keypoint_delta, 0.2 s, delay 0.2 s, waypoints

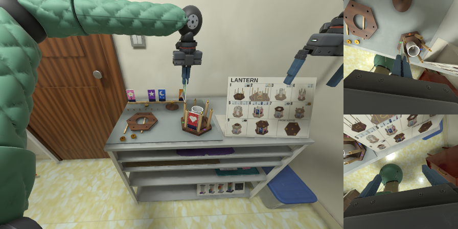R 430 126 349, 0 100 0, 99 0 -16, 110. L 61 183 511, 0 100 0, 99 0 13, 3. Base. Camera 447, 0 59 81, 100 0 0

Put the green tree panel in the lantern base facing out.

R499500500500499501500499501 L512511490496499498504499502 B499500500
